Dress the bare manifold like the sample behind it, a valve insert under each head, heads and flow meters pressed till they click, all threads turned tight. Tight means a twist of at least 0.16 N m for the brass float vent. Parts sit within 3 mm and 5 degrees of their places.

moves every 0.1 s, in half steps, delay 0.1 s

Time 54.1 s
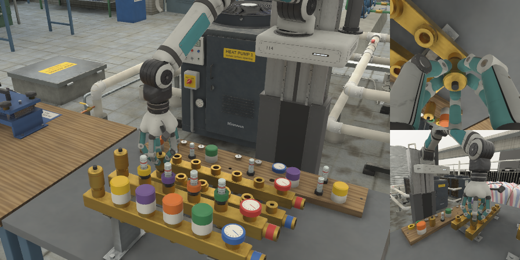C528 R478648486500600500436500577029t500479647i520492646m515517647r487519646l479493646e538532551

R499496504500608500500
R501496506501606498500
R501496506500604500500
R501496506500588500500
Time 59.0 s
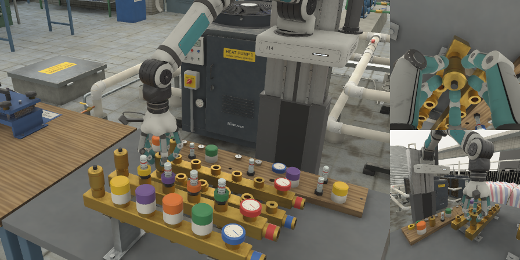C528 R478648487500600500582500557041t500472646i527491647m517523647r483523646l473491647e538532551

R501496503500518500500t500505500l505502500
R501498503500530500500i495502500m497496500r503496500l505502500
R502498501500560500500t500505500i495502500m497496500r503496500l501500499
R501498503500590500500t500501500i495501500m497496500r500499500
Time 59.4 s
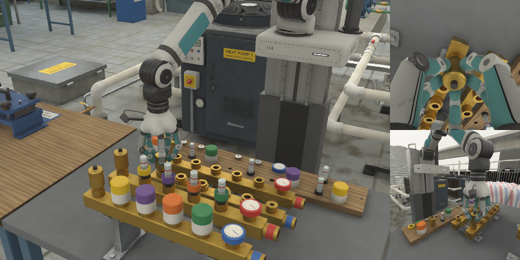C528 R478648487500600500592500540032t500476647i522493647m514519647r486520647l477493648e538532551

R501498503500604500500i498501499m499499499r501498499l503500499
R501498503500606500500t500504498i493502496m496495497r504494496l509502497
R500498500500606500500t500508496i489504494m493492494r507488494l514504494
R499498502500606500500t500510495i487505492m491489493r508486492l516505492
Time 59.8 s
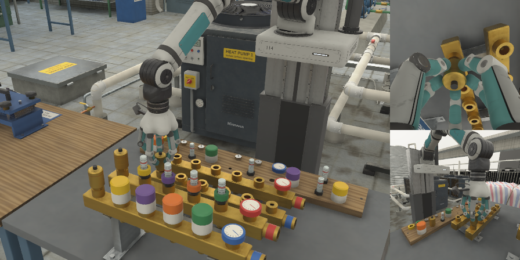C528 R478648487500600500594500466030t500477647i521493647m514518647r487520647l477493647e538532551

R501498503500606500500i487505493
R501498503500606500500l515504493
R499496502498606499500
R499496502498606499500i487505493
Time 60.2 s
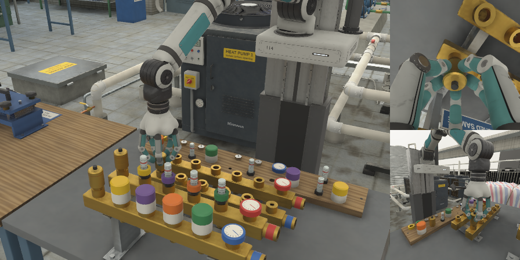C528 R478648487500600500542500409029t500478646i520493646m514517646r488519646l478494646e538532551

R499496502500606500500
R499496502500606500500
R498496503500606500500
R498496503500608500500
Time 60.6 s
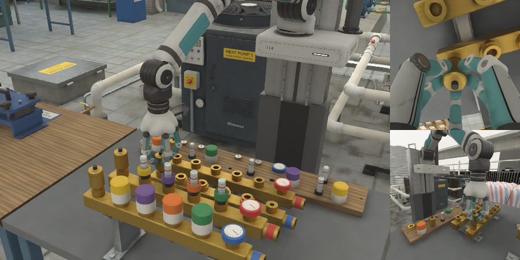C528 R479648486500600500465500407029t500478646i520493646m514517646r488519646l478494646e538532551

R499496504500608500500i487506493m490490493r506486493
R499496504498606499500
R499496504498606499500
R499496504500606500500
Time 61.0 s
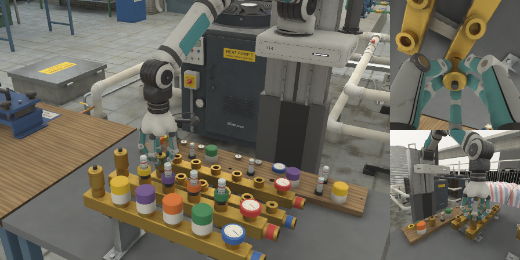C528 R478648486500600500408500460029t500478646i521493646m514517646r488519646l478494646e538532551

R499496504501606498500
R499496504500606500500
R499496504500606500500
R499496504500606500500
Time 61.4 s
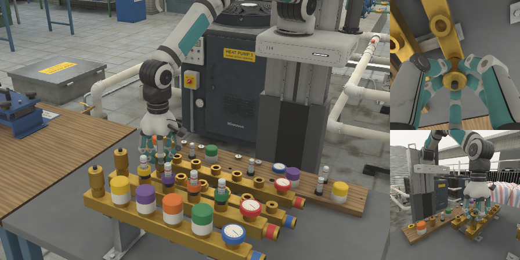C528 R478648486500600500407500537028t500478646i521493646m514517646r488519646l478493647e538533551

R499496504500606500500i487507493m489491493r505486493
R501496506500606500500
R501496506500608500500
R501496506500608500500
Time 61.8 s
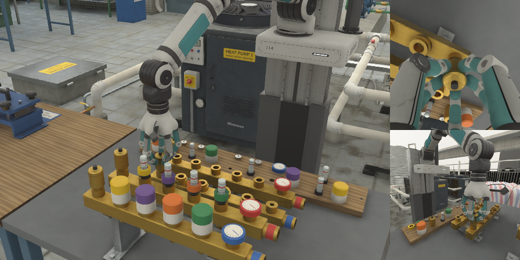C528 R478648486500600500461500592028t500478646i521493646m513517646r487518646l478493647e538533551

R502496504500606500500
R502496504500588500500
R502496504500562500500
R502496504500534500500
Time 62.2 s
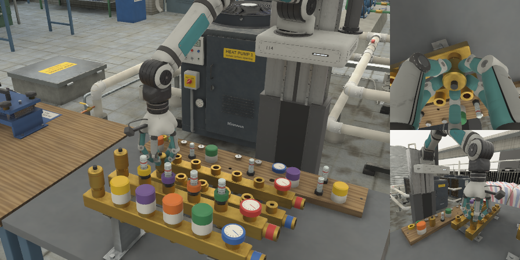C528 R478649487500600500530500595028t500478646i520494646m513518646r487518646l478493647e538533551

R501496503500514500500
hold
Ri488505493m491490494l514505493
Rt500508496i489505494m492491494r506488494l513505494
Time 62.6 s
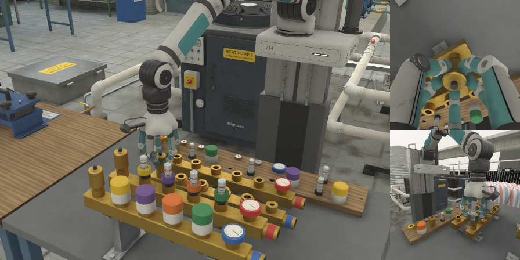C528 R478649487500600500540500592028t500478646i520494646m512518646r486518646l478493647e538533551

R502496504500496500500t500504499i495502498m497496498r503495498l506502498
R503496502500490500500t500499500i501500500m500501500r501500500l501500500
R503496502500484500500r500501500l499500500
R502498501500476500500m500501500
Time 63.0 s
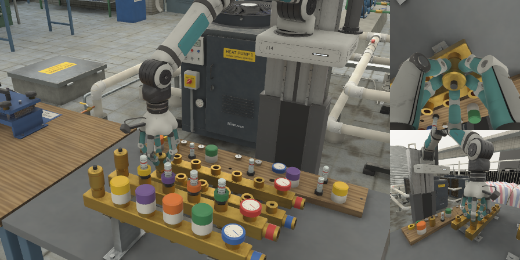C528 R478648487500600500535500594031t500476647i522493647m513519646r486519647l477492647e538533551

R501498503500450500500t500500499i500500499m500500499r499501499l499500499
R501498503499418502500t500498499i501499499m501501499r499502499l498500499
R501498503499400502500t500496500i503498500m503503500r498503500l496499500
R502498501500394500500t500496500
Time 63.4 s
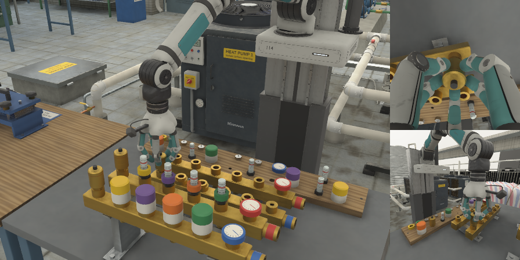C528 R478648487500600500490500600034t500474646i523493646m513520646r485520646l475492647e538532551

R502498501500394500500t500498500
R501498503500394500500i502499500l499500500
R501498503499394502500i502499500m501501500
R501498503499394502500t500500501r500501500
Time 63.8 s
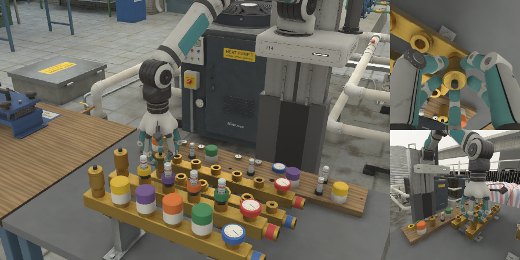C528 R478648487500600500422500563040t500472646i526492647m516523646r483522647l473491647e538533551

R502498501500394500500
R502498501500394500500
R501498503500394500500
R501498503500394500500
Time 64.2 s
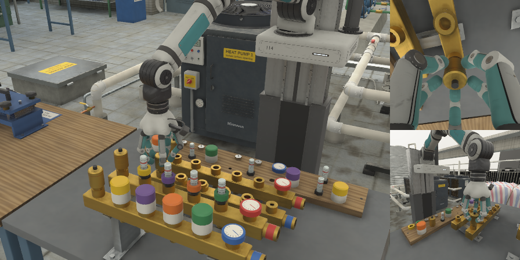C528 R478648487500600500401500489041t500472647i527491647m516523646r484523647l473491647e538533551

R501498503500394500500
R502498501499394502500
R502498501499394502500
R501498503500394500500
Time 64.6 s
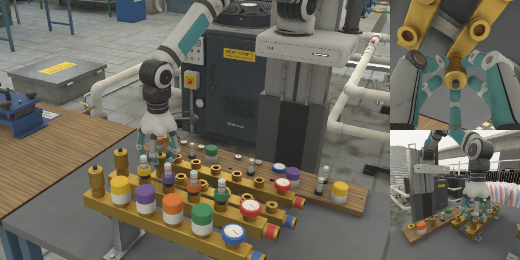C528 R478648487500600500438500421041t500472647i527491647m516523646r484523647l473491647e538532551

R501498503500394500500
R501498503500394500500
R502498501500394500500
R502498501499394502500
